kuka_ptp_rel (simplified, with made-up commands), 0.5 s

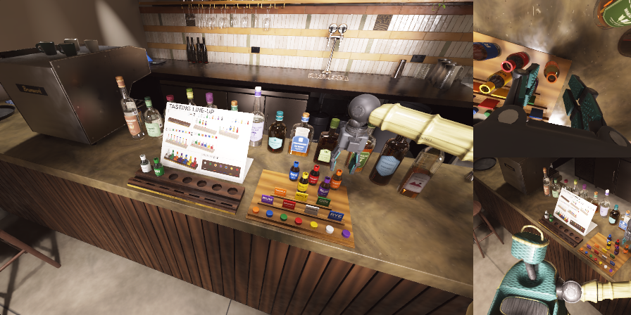R joints 129 83 55 107 95 92 -122, 613 -579 131, -1 0 -100, -57 -82 1, 56. Torso joints 672. Base. Head -16 36. Camera 135 -25 616, 78 -22 -59, -27 -96 0

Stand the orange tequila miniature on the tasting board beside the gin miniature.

PTP_REL {A1 -3.16, A2 0.00, A3 -2.79, A4 0.37, A5 -2.11, A6 -5.58, A7 0.19}
